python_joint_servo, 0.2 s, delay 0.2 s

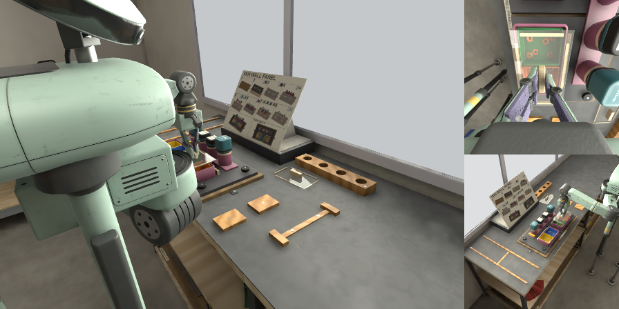R joints -115 104 72 110 70 102 91, 458 366 119, 0 -1 -100, 100 -1 0, 11. Torso joints 585. Base. Camera 97 -482 514, 48 77 -42, 83 -55 -7
arm.servo_j([-2.011, 1.811, 1.251, 1.918, 1.222, 1.777, 1.594])
arm.gripper.move(0.011)
torso.move(0.585)
base.move(0.000, 0.000, 0.000)

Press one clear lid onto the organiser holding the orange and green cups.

arm.servo_j([-2.025, 1.832, 1.291, 1.907, 1.227, 1.737, 1.630])
arm.gripper.move(0.000)
torso.move(0.584)
